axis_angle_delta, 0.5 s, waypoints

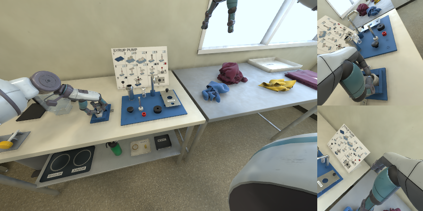R 601 -620 411, 0 0 -100, 100 0 0, 119, tips 21 -14 152, 30 130 154, 6 130 155. L 764 20 36, 0 0 -100, -7 100 0, 0, tips 24 -44 134, 27 -71 136, 9 -55 84. Base. Camera 221 -45 478, 62 -40 -68, -54 -84 0

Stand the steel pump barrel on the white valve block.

right position: 0.0 0.0 0.0; thumb: 0.0 0.0 0.0
left position: 0.0 0.0 0.0; gripper: 1.1; thumb: 0.0 1.0 0.0; index: -0.1 -1.0 -0.1; middle: 0.0 0.0 0.6
base: 0.0 0.0 0.0
